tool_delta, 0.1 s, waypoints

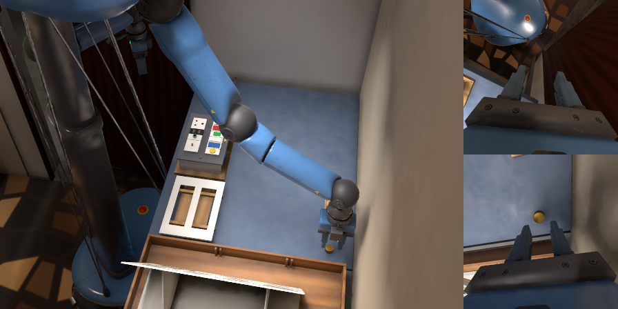R 280 1337 846, 0 100 0, 99 0 -17, 35. L -317 1266 1527, 0 100 0, -27 0 96, 53. Base. Camera 2214, 0 75 66, 100 0 0

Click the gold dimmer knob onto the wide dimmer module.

R509498522500500500500 L500500500 B500500500
